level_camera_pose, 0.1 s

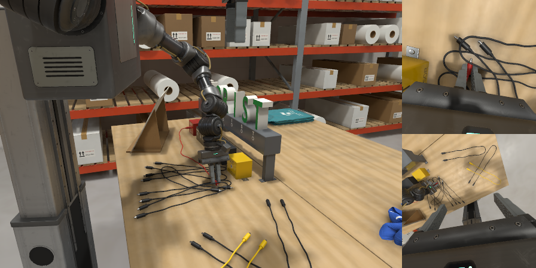R 74 -3 657, 0 100 0, 5 0 -100, 110. L 51 515 976, 8 97 -23, -94 0 -35, 11. Base. Camera 530, 0 32 95, 100 1 0
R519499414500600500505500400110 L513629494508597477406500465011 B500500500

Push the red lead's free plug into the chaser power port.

L513629494508597477406500465000
